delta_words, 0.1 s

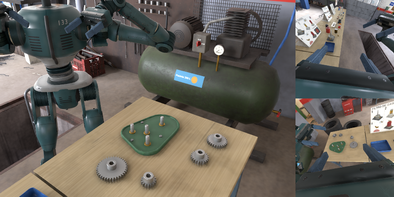R -443 201 795, 82 50 -27, -38 11 -92, 110. L -244 225 859, -57 36 -74, -79 0 61, 104. Base. Camera 671, 0 50 87, 100 0 0

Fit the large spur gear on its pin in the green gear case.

R right 0 L right 7 down 23 near 16 tipaway 3 ccw 3 close 40 B500500499
